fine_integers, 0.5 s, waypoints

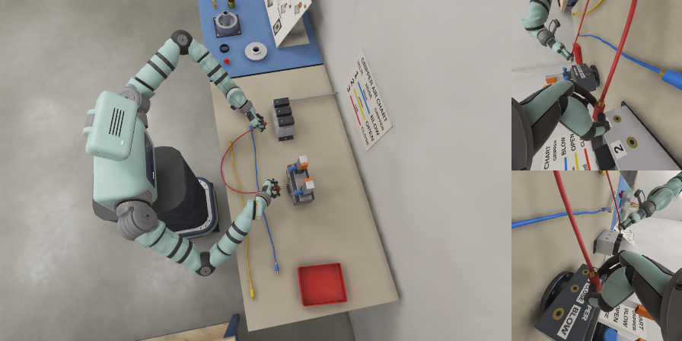R 598 -159 101, 77 0 -64, 0 100 0, 5, tips 15 26 90, 15 49 92, 5 38 53. L 597 158 97, 74 0 -67, 0 100 0, 5, tips 16 -26 91, 16 -50 92, 5 -38 52. Base. Camera 445 -431 1227, 6 31 -95, 98 -18 0
59831,-15873,10118,48,22617,-11,515,1512,2578,9009,1546,4950,9167,532,3758,5316,59720,15766,9732,38,23034,-36,505,1598,-2620,9062,1591,-4985,9159,523,-3785,5222,0,0,0

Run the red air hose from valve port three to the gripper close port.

60397,-15616,8772,-133,23499,72,0,1559,3121,8803,1630,4425,8920,534,3765,5316,60186,15465,8419,238,23824,-103,0,1651,-3156,8886,1643,-4469,8912,525,-3787,5212,19,21,0
